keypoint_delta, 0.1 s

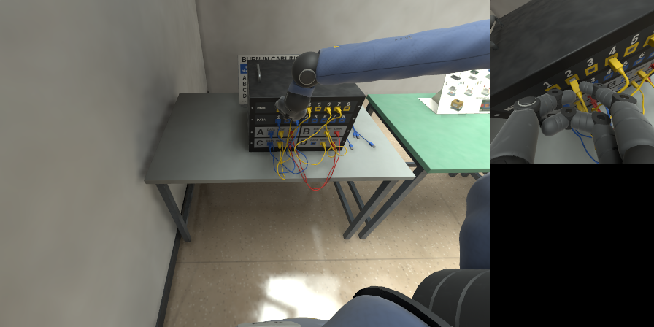R 182 505 784, 9 66 75, 87 32 -38, 0, tips 0 -5 168, 15 21 177, -15 -25 119. Base. Head -14 46. Camera 1572, 0 72 69, 100 0 0

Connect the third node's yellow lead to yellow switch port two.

R500501504500499501500499501t500513491i500478492m500500500 B500500500 E500500
